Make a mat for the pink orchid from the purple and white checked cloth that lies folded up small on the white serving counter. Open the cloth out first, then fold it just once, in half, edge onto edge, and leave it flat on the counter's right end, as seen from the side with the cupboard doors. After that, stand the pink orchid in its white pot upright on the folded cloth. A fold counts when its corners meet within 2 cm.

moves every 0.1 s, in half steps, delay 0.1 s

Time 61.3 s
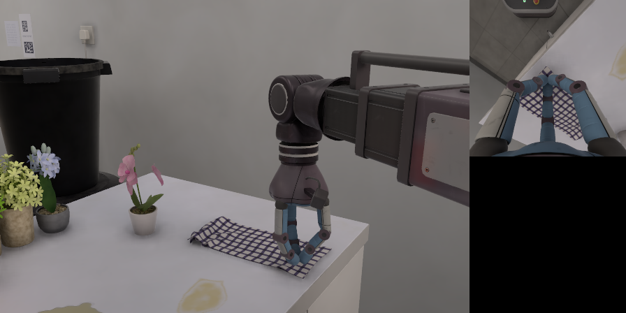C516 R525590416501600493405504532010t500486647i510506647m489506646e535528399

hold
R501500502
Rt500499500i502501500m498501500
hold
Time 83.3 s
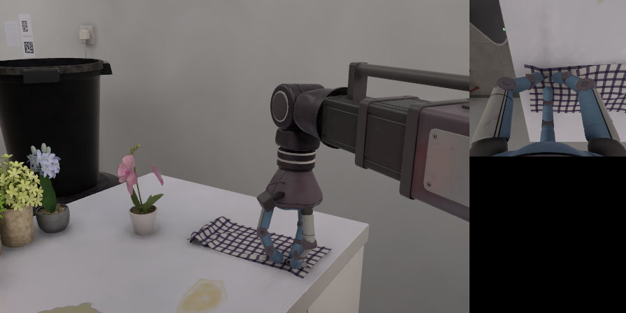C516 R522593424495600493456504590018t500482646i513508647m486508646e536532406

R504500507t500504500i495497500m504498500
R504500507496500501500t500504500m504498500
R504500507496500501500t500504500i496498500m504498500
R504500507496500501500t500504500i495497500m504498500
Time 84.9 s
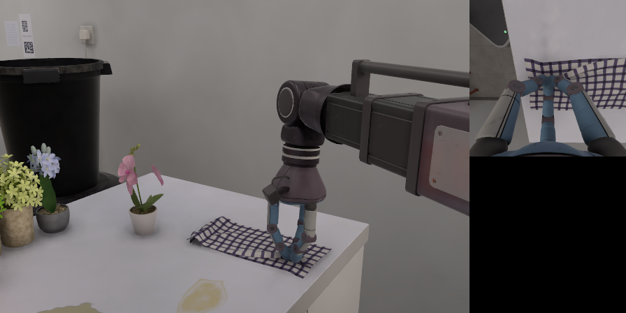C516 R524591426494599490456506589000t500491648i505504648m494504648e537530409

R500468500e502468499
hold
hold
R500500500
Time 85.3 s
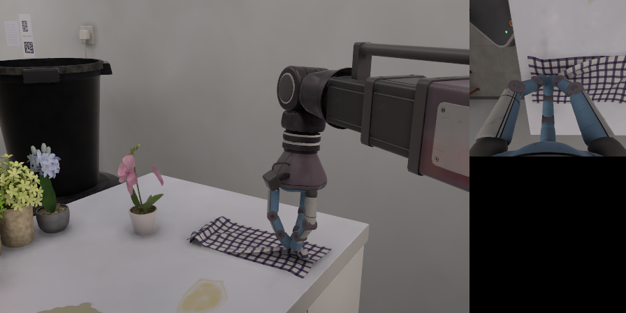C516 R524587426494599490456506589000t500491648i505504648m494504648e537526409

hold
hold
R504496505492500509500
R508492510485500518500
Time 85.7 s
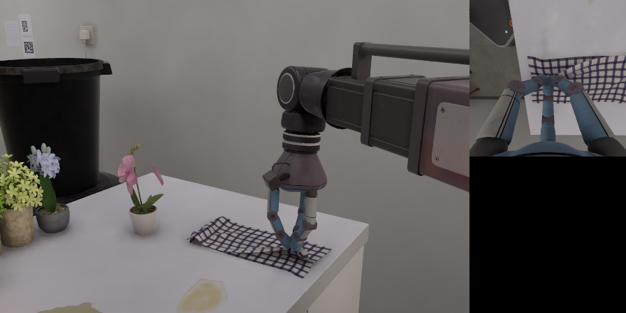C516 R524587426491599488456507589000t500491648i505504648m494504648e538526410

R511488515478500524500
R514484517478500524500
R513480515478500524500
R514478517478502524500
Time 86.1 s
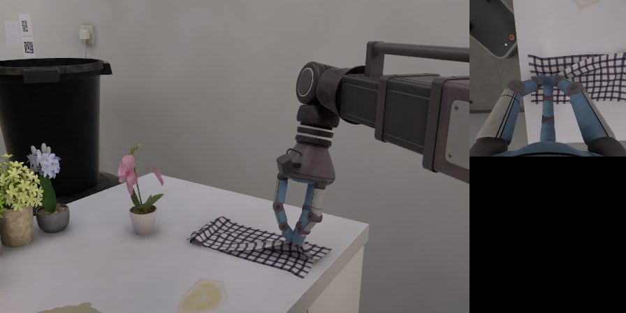C516 R525585429478595477454511588000t500491648i505504648m494504648e546526419

R521474527476500525500
R530470539476500523500
R535468548476500523500
R535466548478500522500
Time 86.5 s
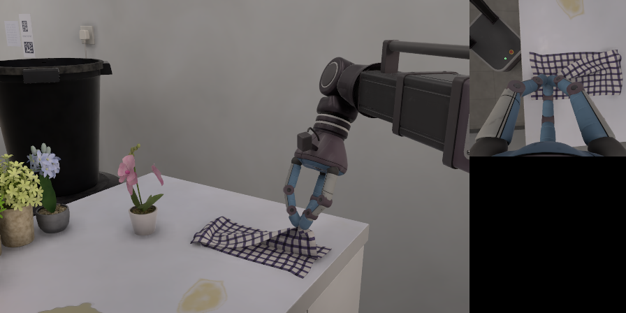C516 R530579435463585462452518586000t500491648i505504648m494504647e556526432

R523476532484500516500
R511488515
hold
R499500498
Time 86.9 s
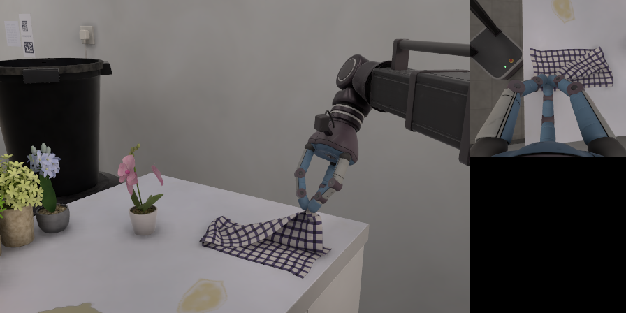C516 R532576438459581458451520585000t500491648i505504648m494504647e561526440

hold
hold
R516502522501500497500
R531504543503500497500
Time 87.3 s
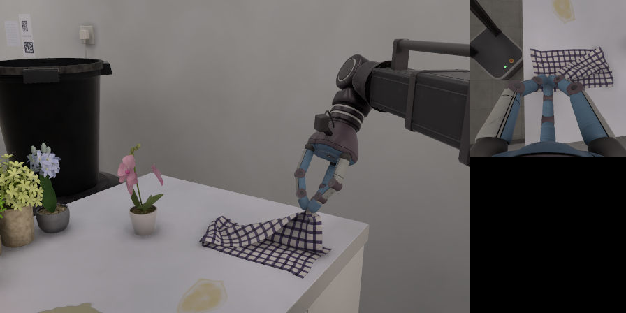C516 R533576439459581458451520585000t500491648i505504648m494504647e562526440

R545506561503500497500
R547508560505500496500
R543516555511500490500
R539526548517500482500
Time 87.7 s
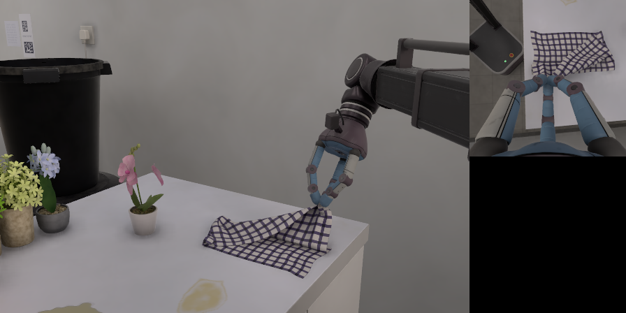C516 R541578449462584461452518586000t500491648i505504648m494504647e567526449

R536532545522500478500
R533530542524500477500
R524520528518500484500
hold
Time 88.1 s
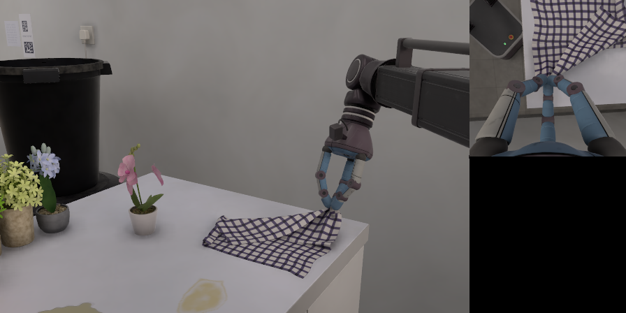C516 R547583457474593473454513588000t500491648i505504648m494504647e567526449

R503502503
hold
hold
hold
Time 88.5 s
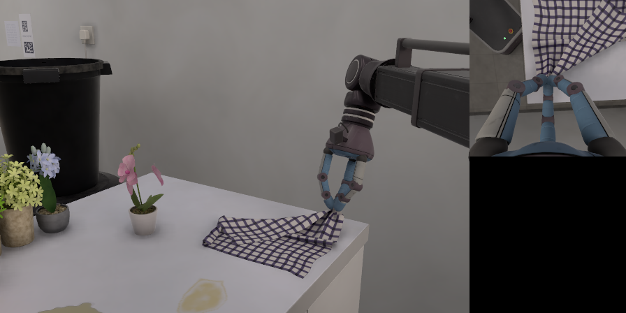C516 R547583458474593473454513588000t500491648i505504648m494504647e566526449

Rt500513492i484490488m515491489
Rt500500496i499498495m501498495
Rt500485499i515508499m486507499
Rt500480500i521511500m480511500
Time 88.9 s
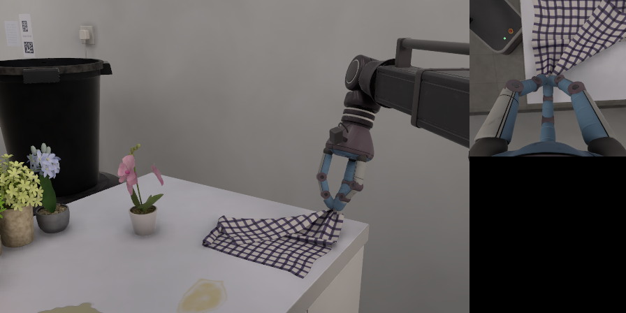C516 R547583458474593473454513588005t500487646i507504646m492504645e566526449

Rt500481501i520511501m481511502
Rt500491500i511506500
Rm496503500
Rm499501500
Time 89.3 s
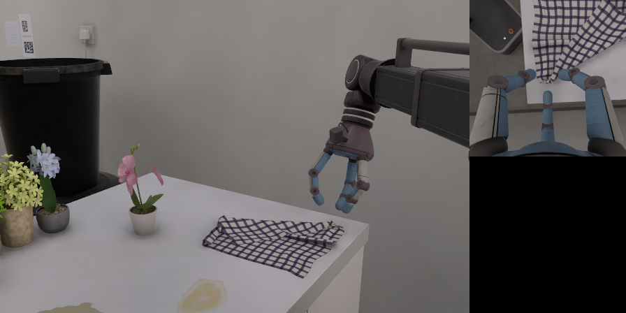C516 R547583458474593473454513588044t500470647i525515646m474515647e566526449

hold
hold
R500496500
R500482500e500484500
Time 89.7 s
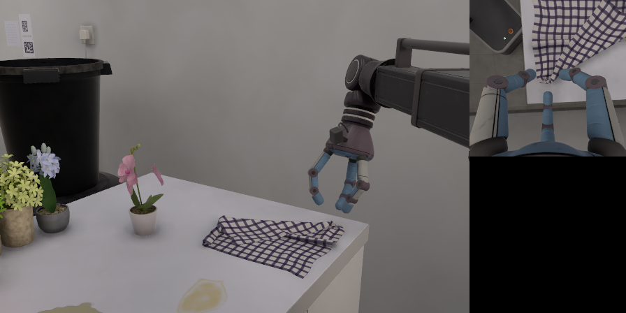C516 R547583458474593473454513588044t500470647i526515646m474515647e566526449

R500464500e500464500
R500446500e501452504
R500436500e504446505
R500434500e504446505
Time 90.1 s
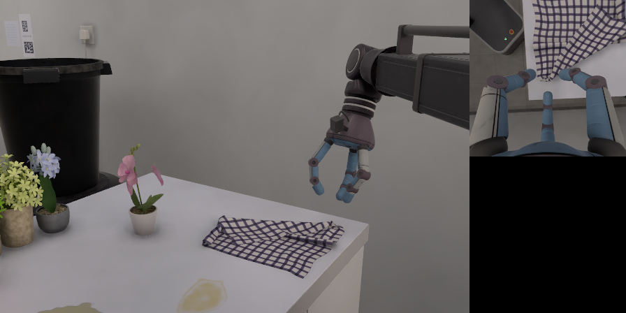C516 R547574458474592473454513588044t500470647i526515646m474515647e567519449

R500438500e503446503
R500448500e497446497
R500466500e497464497
hold
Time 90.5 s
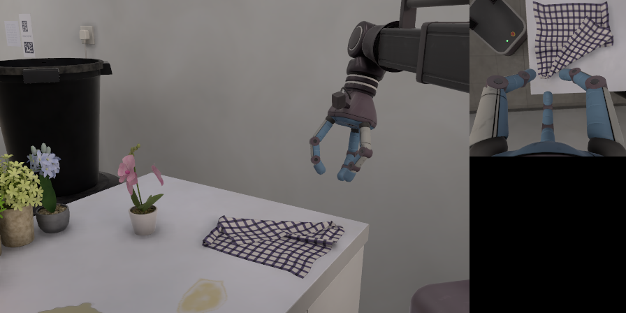C516 R547566458474593473454513588044t500470647i526515646m474515647e566509449

hold
hold
hold
hold
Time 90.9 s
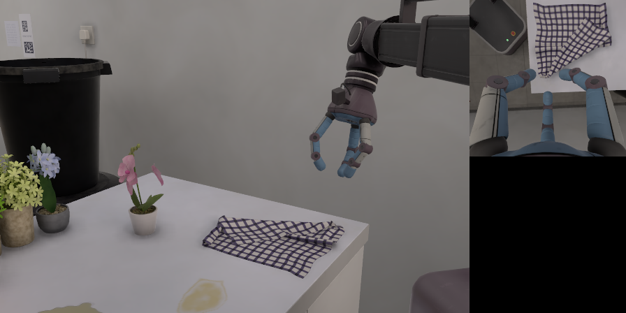C516 R547566458474593473454513588044t500470647i526515646m474515647e566509449

R460502481501498497500t500496500i504503500m496502500
R420504463501496496500t500490500i509505500m491505500
R388504448502494493500t500485500i513508500m487507500
R386504447502494493500t500483500i515509500m485509500
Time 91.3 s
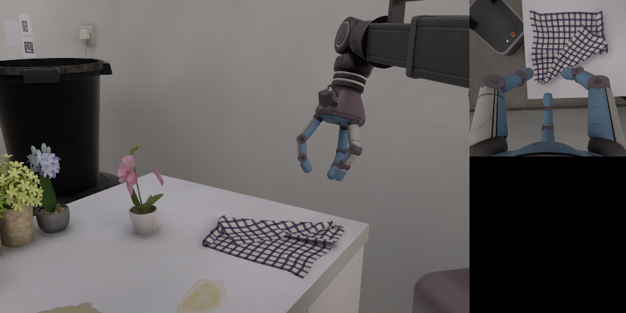C516 R536567452477594473453513587062t500460647i533519646m467519647e556509444

R388504446504494492500t500482500i516509500m484509500
R388504446502494493500t500482500i517509500m483509500
R388504446502494493500t500482500i517509500m483509500
R393504451502494493500t500483500i516509500m484509500
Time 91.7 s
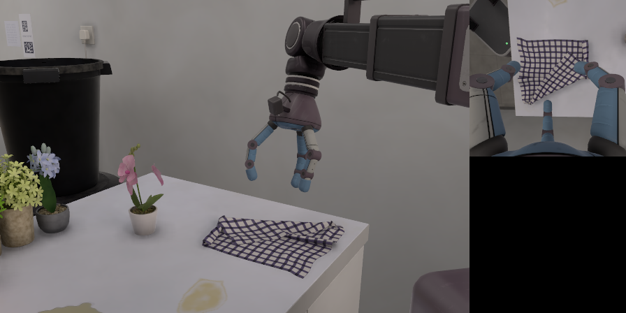C516 R516567443483595474450514585107t500438647i553530647m447530647e535509435

R428504467t500484500i516509500m484510499
R465502484t500488500i513508499m487508499
Rt500492500
Rt500495500i503502500
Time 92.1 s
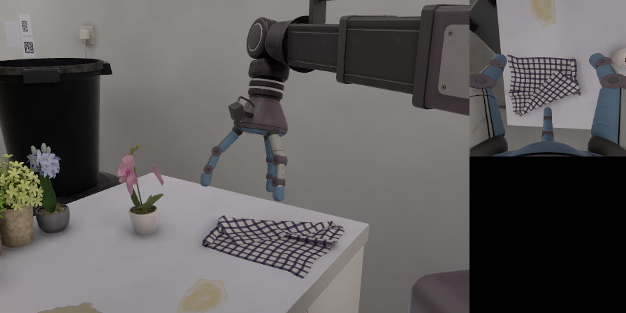C516 R507568439485596474449515585142t500419647i571541646m429541646e526509431

hold
hold
hold
R490506509513494494500t500504500i497498500m503498500
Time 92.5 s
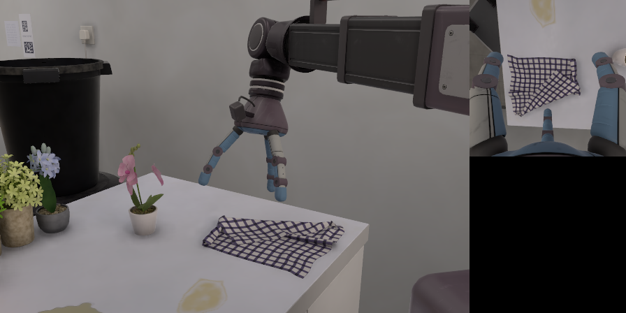C516 R507568439485595474449515585142t500417647i571541647m429541646e526509432

R481512519525492486500t500509500i492496500m508496500
R473514528534488481500t500512500i490494500m511494500
R475512527534490482500t500510500i490495500m510494500
R483506520525492487500t500508500i491495500m510494500
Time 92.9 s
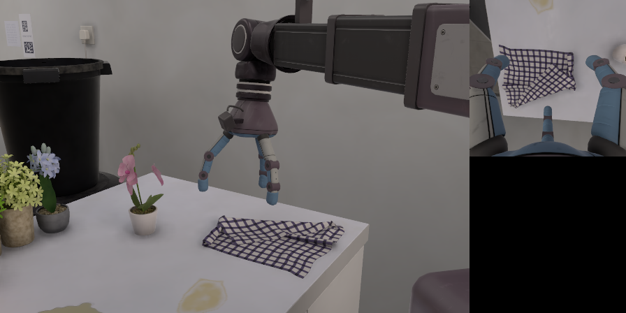C516 R503570444496600493444504583122t500431647i559534647m441534647e518509427

Rt500506500i491495500m510494500
Rt500505500i491494500m510494500
Rt500506500i491494500m510494500
Rt500507499i491494500m510494500
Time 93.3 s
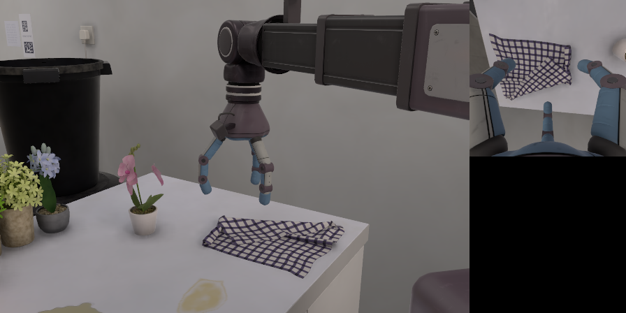C516 R503571444498600496444502583102t500437647i550529647m452528647e516509425

Rt500508499i490495500m510494500
Rt500508500i490495500m510494500
Rt500508500i490494500m510494500
Rt500509500i490494500m511494500
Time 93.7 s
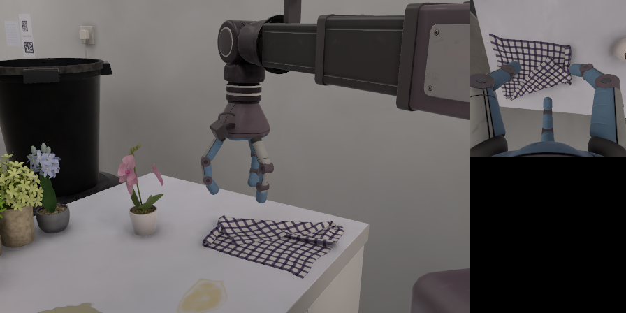C516 R503571444498600496444502583077t500447647i538522647m463521647e516509425

Rt500508500i489494500m511494500
Rt500511500i490494500m505497500
Rt500512500i495497500m505497500
Rt500512500i496498500
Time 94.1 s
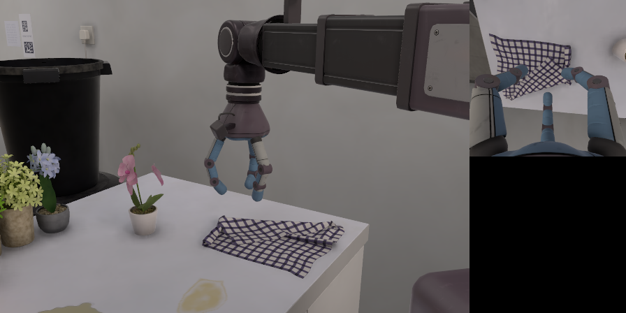C516 R503571444498600496444502583053t500460647i527516647m472516647e516509425

Rt500505500m502499500
Rt500504499i492495498m507496498
Rt500504500i499499500m501500500
Rt500503499i497498499m503498499
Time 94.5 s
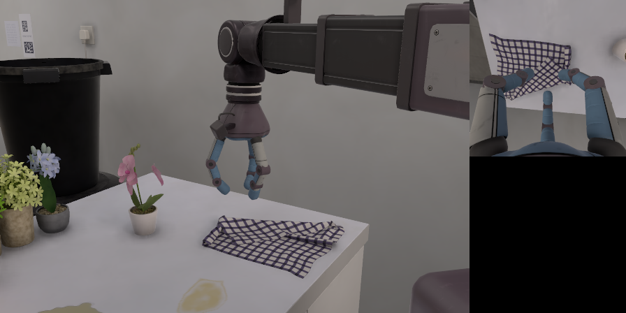C516 R503571444498600496444502583041t500468646i522513646m477513646e516509425

Rt500508498i493496497m507496497
Rt500502500i502501500m498501500
Rm496502501
hold
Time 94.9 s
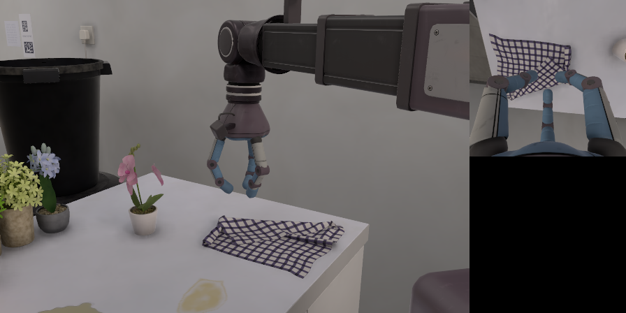C516 R503571444498600496444502583038t500472646i522513646m478513646e516509425

hold
R500502500
R500514500e502514499
R500530500e502532499
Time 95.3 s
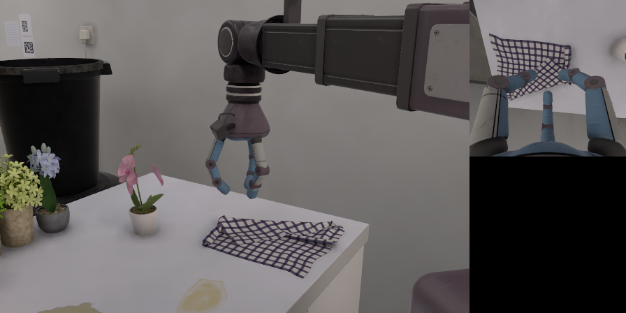C516 R503571444498600496444502583042t500471646i525514646m475514646e516510425

R500550500e502544499
R500564500e502552499
R500566500e500554500
R500568500e500554500
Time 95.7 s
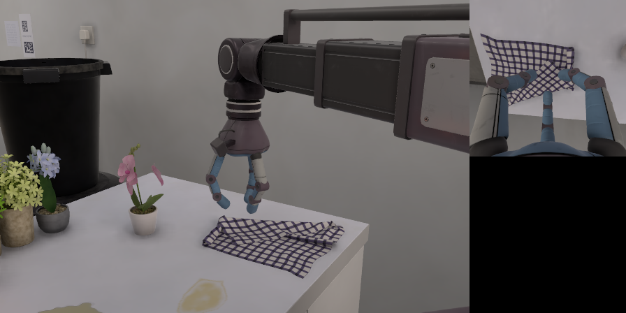C516 R503580444498600496444502583042t500471646i525514646m475514646e516518425

R500566500e500554500
R500560500e500554500
R500546500e503546501
hold
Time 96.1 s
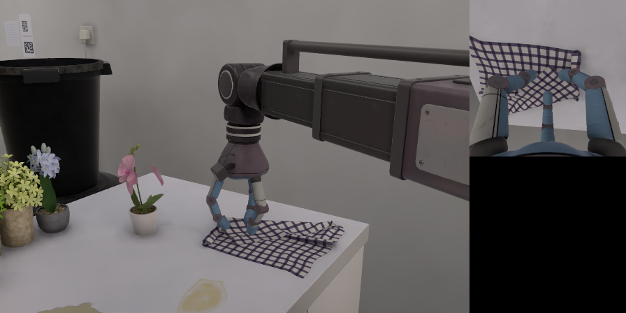C516 R503590444498600496444502583042t500471646i525514646m475514646e516528425

hold
hold
hold
hold
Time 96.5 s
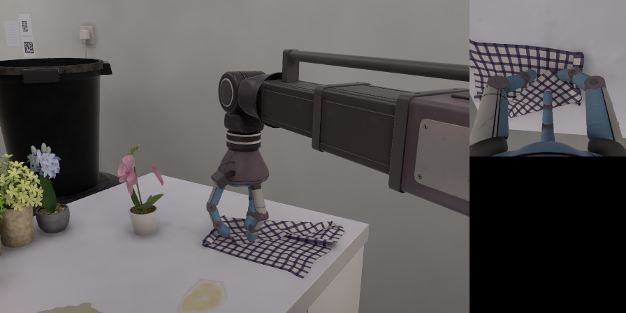C516 R503591444498600496444502583042t500471646i525514646m475514646e516529425

hold
R500506500
R500514500e500514500
R500522500e500522500
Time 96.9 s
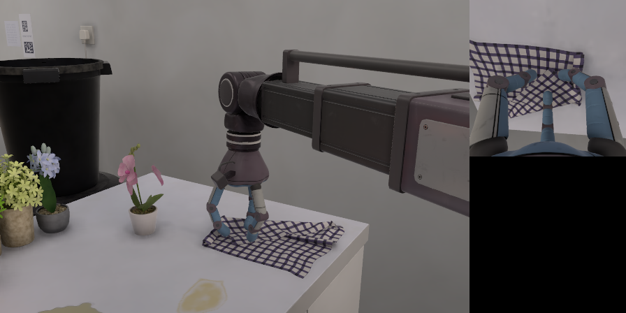C516 R503592444498600496444502583042t500471646i525514646m475514646e516530425

R500518500e502518499
hold
hold
hold
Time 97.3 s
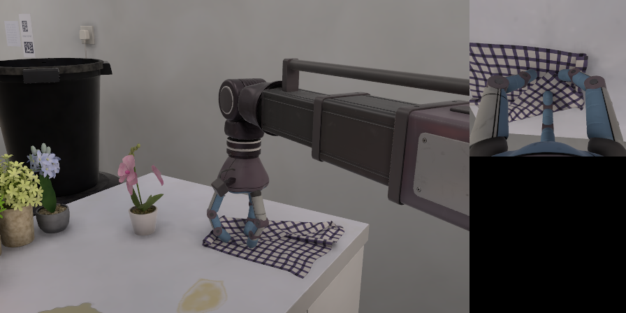C516 R503594444498600496444502583041t500471646i525514646m476514645e516532425

R501500502t500503500i497499500m501499501
R501500504t500504500i496498500m502499501
R502500506t500504500
R504500505t500504500i496498500m502498501
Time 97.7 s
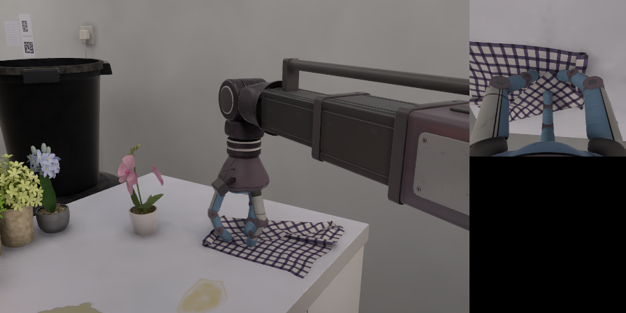C516 R503594445498600496444502583035t500475646i522513646m478513646e516532425

R504500505t500504500i496498500m502499501
R504500507t500504500i496498500m502499501
R502500508498500501500t500504500i496498500m502498501
R502500508t500504500i496498500m502498501
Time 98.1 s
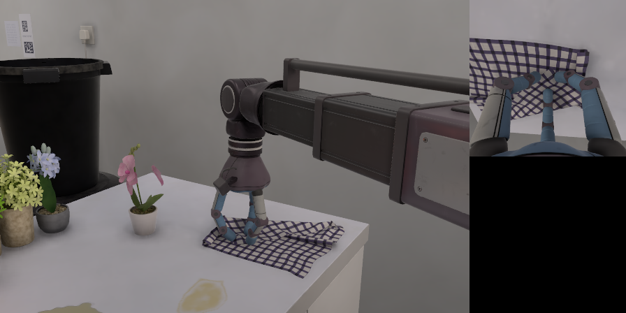C516 R504594446498600496444502583026t500480646i517510646m482511646e516532427

R502500508496500501500t500504500i496497500m502498501
R504500507t500504500i496497500m503499501
R504500507497500503500t500504500i496497500m503499501
R504500507t500504500i496498500m503498501
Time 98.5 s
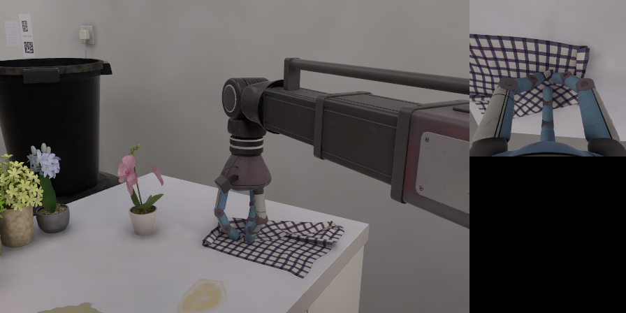C516 R504594447498600495444503582016t500485646i513507647m486508646e517532428

R502500508496500501500t500504500i496498500m503498501
R502500508496500501500t500504500i495498500m503498501
R502500508t500504501i495497500m503498501
R504500505496500501500t500504500i495497499m504498500
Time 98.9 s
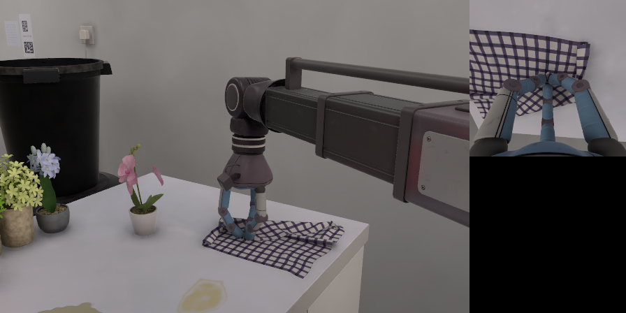C516 R505594449497600493443504582006t500489647i509505647m490505646e518532431

Rt500505500i495497499m504498500
R501500502t500506499i495497499m504498500
Ri494496499m504498500
Rt500503498i497498498m501499499
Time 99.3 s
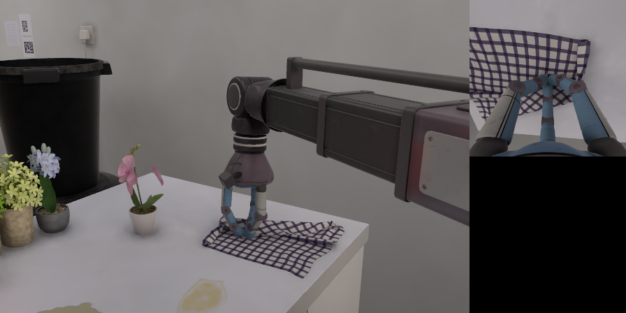C516 R505594449496600492443505582001t500492648i508505649m493504647e518532432

Rt500508496i490494494m508495496
Rt500513493i483490489m514492491
Rt500516491i479488486m518490488
hold
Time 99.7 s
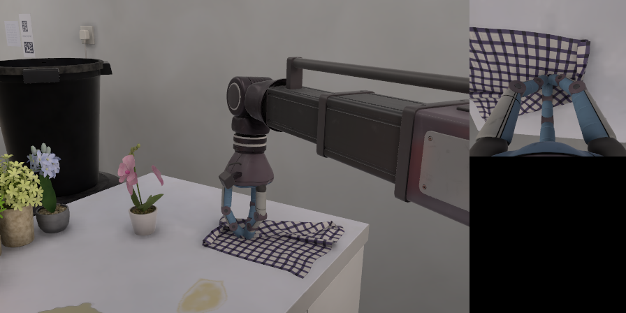C516 R505594449496600492443505582000t500493647i507505648m495502646e518532432

R501498502t500515492m515492490
R501488502e502488499
R501474502i481488487e502474499
R500464500e502464499
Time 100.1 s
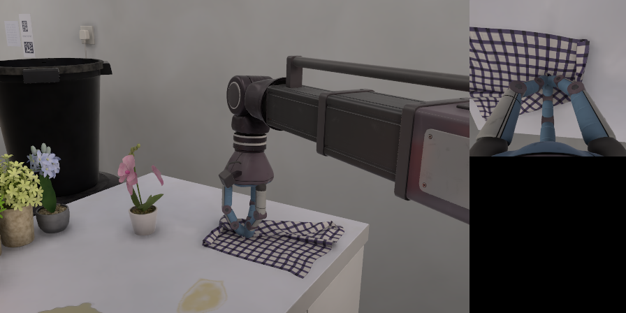C516 R505592449496600492443505582000t500494647i505503647m495503646e518531432

R502470499e501470497
R500484500
hold
hold
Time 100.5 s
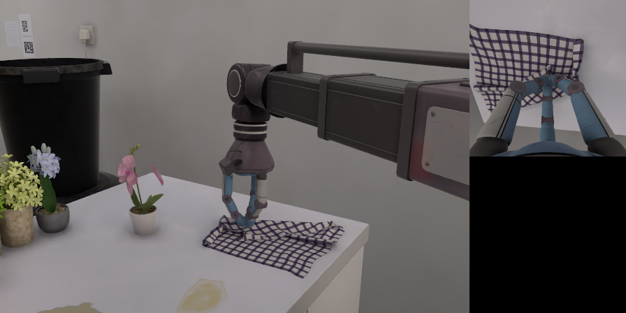C516 R505588449496600492443505582000t500493647i505503647m494503646e518527432

hold
hold
R502500499502516499500t500512493i485491489m513493491
R504500501502532499500t500498497i499498495m501501497
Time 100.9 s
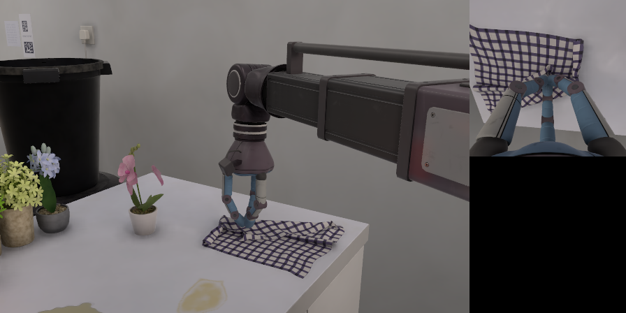C516 R505588449496600492448505585000t500493647i505503647m494503646e518527432

R504500501502544499500t500482499i516508499m485510500
R505500503502546499500t500477500i522512500m478513501
R505500503501546497500t500479501
R505500503501546497500t500489500
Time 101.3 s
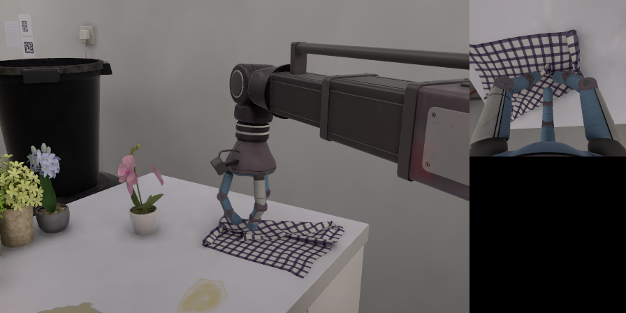C516 R506588449495600494470504595039t500472647i523513646m477513646e520527430

R504500501501546497500m496503500
R504500501502546499500m499501500
R504500501504546499500t500501500i500501500
R504500501502542499500i499500500m500499500
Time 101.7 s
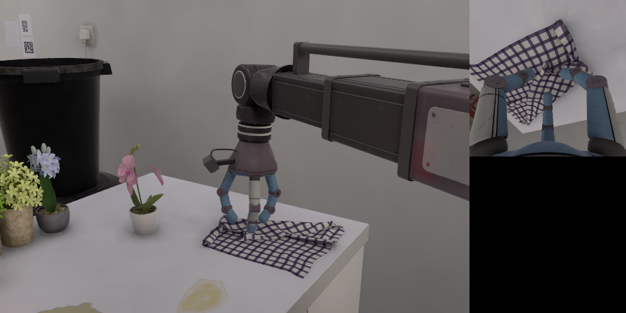C516 R506588450495600497499503600048t500468646i528515647m473516646e521527429

R504500501501530497500
R503500501
hold
hold
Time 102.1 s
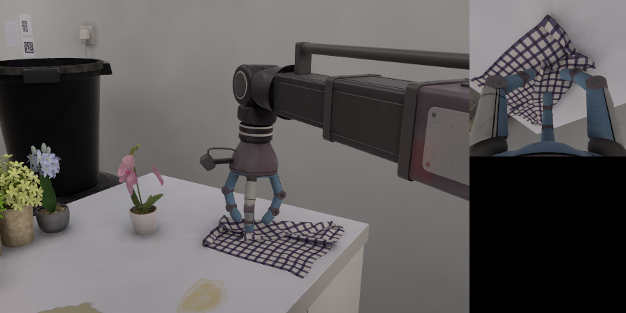C516 R507588450496600498512503599046t500469646i527515647m473515646e521527429

hold
R487500487t500495500i504503500m496503500
R477500476501500497500
R477500476
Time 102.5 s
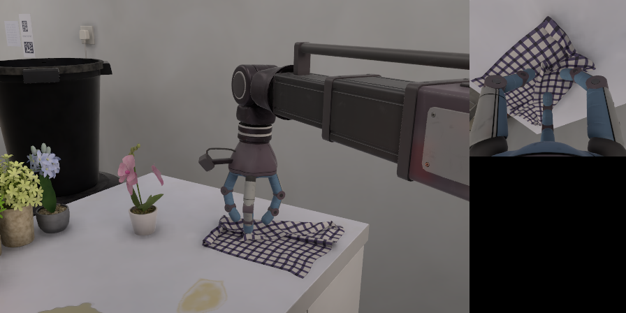C516 R505588448496600498512502599053t500466646i529517647m470517646e519527427

Ri502501500
hold
hold
hold
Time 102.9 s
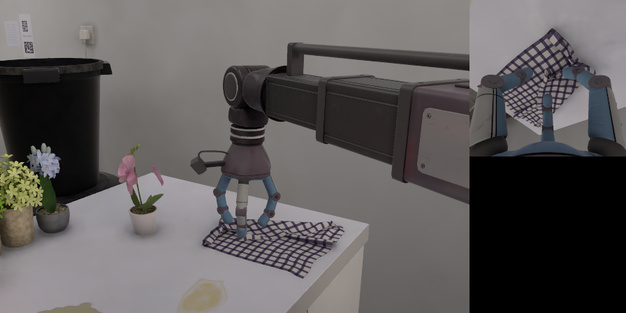C516 R504588446497600499512502599056t500464646i531518647m469518646e518527425

hold
R500508500e500510500
R500522500e500522500
R500534500e500534500
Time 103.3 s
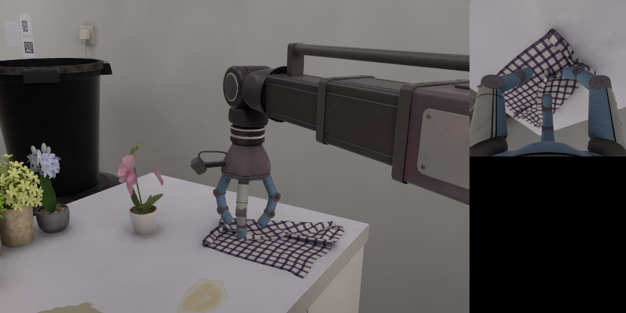C516 R504590446497600499512502599056t500464646i531518647m469518646e518528425

R500532500e500532500
hold
hold
hold
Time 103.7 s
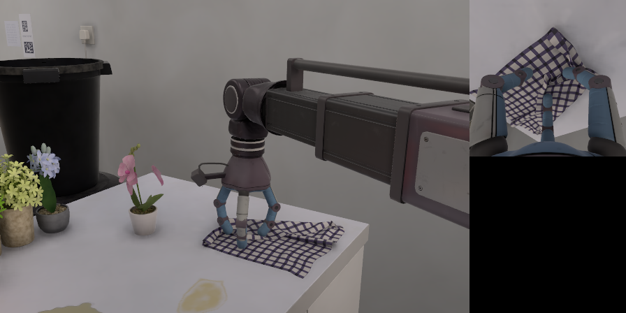C516 R504594446497600499512502599056t500464646i531518647m469518646e518532425

Rm499500501
hold
hold
R501502502t500503501i496498500m502498501
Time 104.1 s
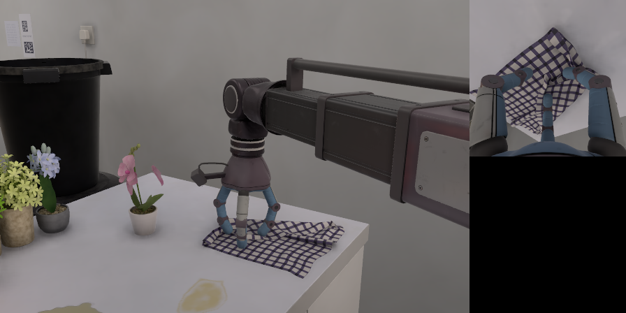C516 R504594446497600499512502599056t500464646i531518647m469518646e517532425

R503502501500500500500t500504501i495497500m503498501
R505500503t500505500m504498500
R505500503t500506500i495497500m503498501
R506500504t500506500i495497500m503498501
